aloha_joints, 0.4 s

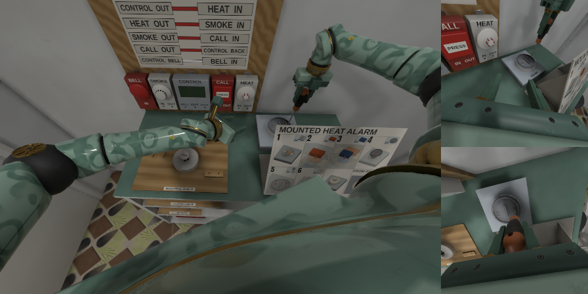R joints 68 70 -74 78 -127 99 0, 439 -518 1070, -2 1 -100, -40 -92 0, 33. L joints 71 0 -102 83 32 -27 -121, 426 -229 1065, 32 -81 -50, -93 -36 0, 54. Torso joints 488. Base. Camera 90 -26 1512, 50 -21 -84, -38 -92 0
[1.232, 0.001, -1.789, 1.442, 0.554, -0.472, -2.113, 0.49, 1.181, 1.225, -1.288, 1.358, -2.209, 1.734, 0.000, 0.30, 0.488, 0.000, 0.000, 0.000]

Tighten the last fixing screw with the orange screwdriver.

[1.233, -0.001, -1.790, 1.439, 0.556, -0.470, -2.114, 0.49, 1.094, 1.217, -1.178, 1.364, -2.260, 1.759, 0.957, 0.21, 0.488, 0.000, 0.000, 0.000]
